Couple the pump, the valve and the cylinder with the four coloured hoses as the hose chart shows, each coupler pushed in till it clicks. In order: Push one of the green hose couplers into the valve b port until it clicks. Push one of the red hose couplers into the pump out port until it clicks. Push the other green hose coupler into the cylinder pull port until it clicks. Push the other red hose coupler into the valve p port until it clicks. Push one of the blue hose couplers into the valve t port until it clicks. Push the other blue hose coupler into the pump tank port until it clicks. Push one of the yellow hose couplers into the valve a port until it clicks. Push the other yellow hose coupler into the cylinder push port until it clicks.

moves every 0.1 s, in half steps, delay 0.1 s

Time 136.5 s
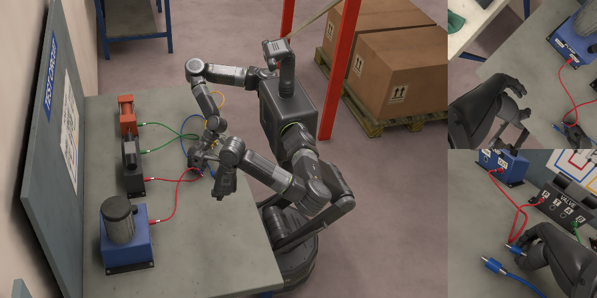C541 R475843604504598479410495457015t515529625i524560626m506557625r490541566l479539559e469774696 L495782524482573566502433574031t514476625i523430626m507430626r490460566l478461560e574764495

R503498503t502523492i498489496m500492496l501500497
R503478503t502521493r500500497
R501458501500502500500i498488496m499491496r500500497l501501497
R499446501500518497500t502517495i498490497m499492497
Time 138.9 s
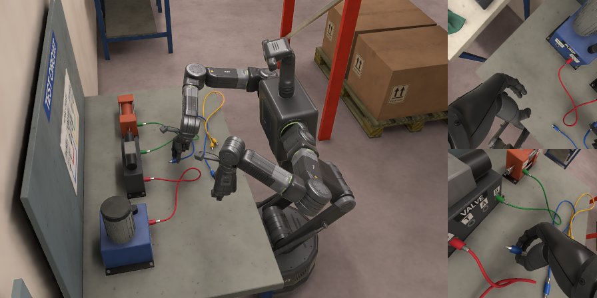C541 R452826603488594467472529591011t514532624i524559625m507558625r490542556l478542551e470767673 L495782525482573566502433574031t514476625i523430626m507430626r490460566l478461560e574764495

hold
hold
hold
R489504500
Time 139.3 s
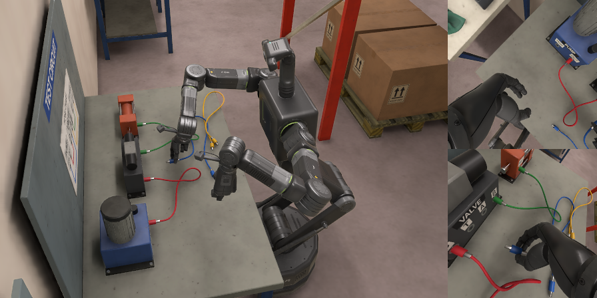C541 R450826603486593466479531593011t515531624i524559625m506557625r490543556l478542551e470767672 L495782524482573566502433574031t514476625i523430626m507430626r490460566l478461560e574764495

R475512497499502499500
R462520493500508497500
R452524492501510499500
R445522491500510500500
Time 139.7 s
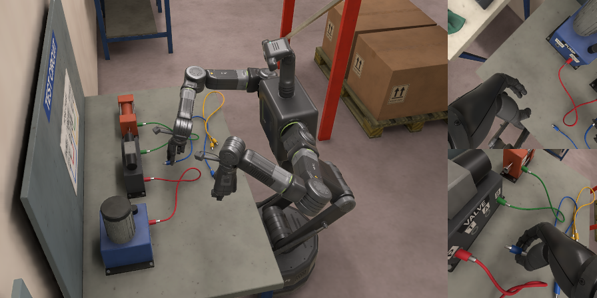C541 R445829602486593466482531593011t515531624i524559625m506557625r490543556l478542551e470769670 L495782525482573566502433574031t514476625i523430626m507430626r490460566l478461560e574764495

R442520491499510499500
R449514492t503517495i498491497m500492496
R458506495500504500500t504519494i498490497m499491496
R467502496t504520493i498489496m499491495
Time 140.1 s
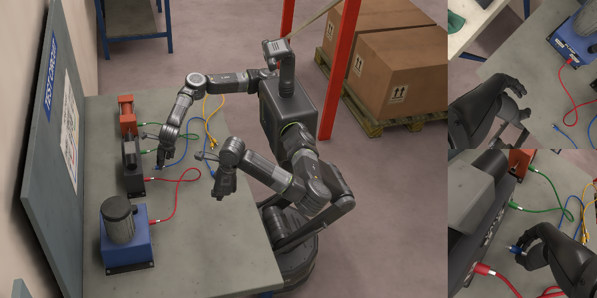C541 R433834600485593467488531594011t515531624i524559625m506557625r490543556l478542551e471773664 L495782524482573566502433574031t514476625i523430626m507430626r490460566l478461560e574764495

R477500497
R489498497
Ri497489496m500491496
hold
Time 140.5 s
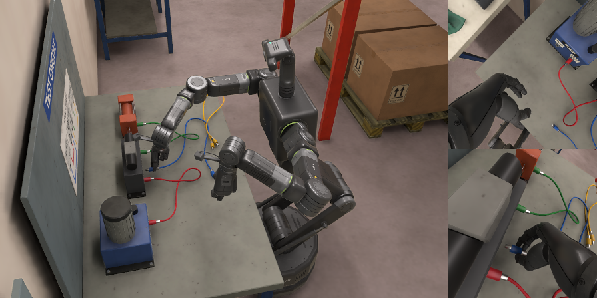C541 R427834599485593468489531594011t515532624i524558625m506557625r490543556l478542551e472774660 L495782524482573566502433574031t514476625i523430626m507430626r490460566l478461560e574764495

R501496504
hold
R496494501
R494494500t503516495i499490496m499492496e501510490
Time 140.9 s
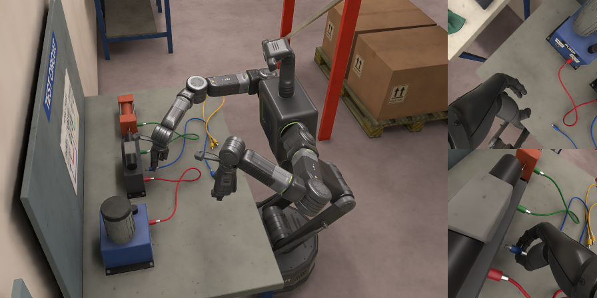C541 R427834599485593468489531594011t515532624i523559626m507557625r490543556l478542551e472774660 L495782524482573566502433574031t514476625i523430626m507430626r490460566l478461560e574764495

R494496500t503514496i499491497m499493497e501510490
R494498500e503512491
R492496500
R492498500
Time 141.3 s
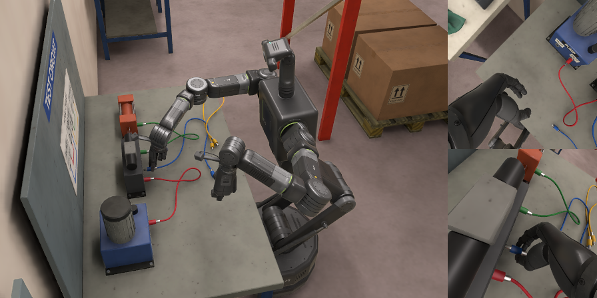C541 R425834598485593468489531594011t515532624i524559626m506557625r490543556l478542551e472775659 L495782524482573566502433574031t514476625i523430626m507430626r490460566l478461560e574764495

R492498500
R492498500
R493498501
Rt504516495i498491497
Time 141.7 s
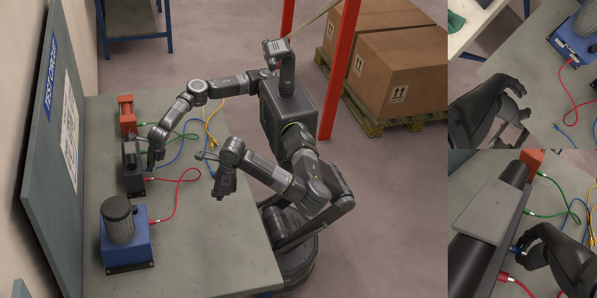C541 R423834598485593468489531594011t514531624i524558626m506557625r490543556l478542551e473776657 L495782524482573566502433574031t514476625i523430626m507430626r490460566l478461560e574764495

Rt505518494i498490496m500492496
Rt505520493i498489496m500491495
Rt506525491i497487495m499488494
R496498501499496504500t508537481i496480491m498482490l500500501
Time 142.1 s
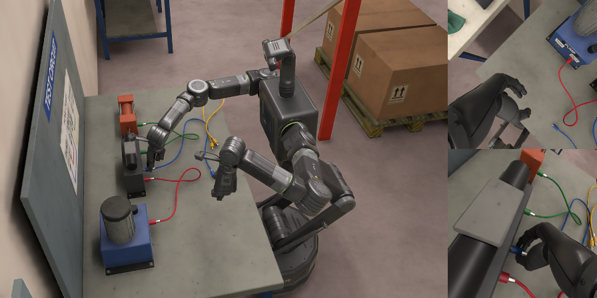C541 R423834598485593468489531594011t514532624i524558625m507557625r490543556l478542551e473776656 L495782525482573566502433574031t514476625i523430626m507430626r490460566l478461560e574764495

R490498502497494509500t508541479i496478490m498480489
R486498497t509541478i496477489m498479488
R483498492t508541478l501500500
R479498487
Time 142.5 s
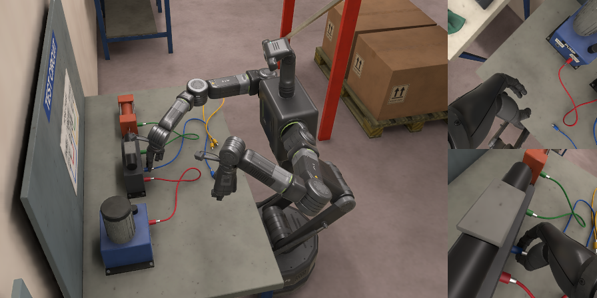C541 R422834598483593467485531594010t514533624i522558625m508557625r490543556l478542551e473776657 L495782525482573566502433574031t514476625i523430626m507430626r490460566l478461560e574764495

R476496485
R477498483t507540478m499480489
R473500482
R474500483
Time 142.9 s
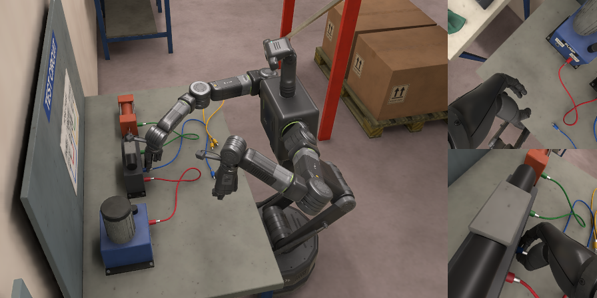C541 R420834596484593468486530594009t513534623i522560626m505558625r490543556l478542551e475777652 L496781525481573566503433574031t514476625i523430626m507430626r490460566l478461560e574764495

hold
R482502490497498506500
R487502496496498507500
R492502500
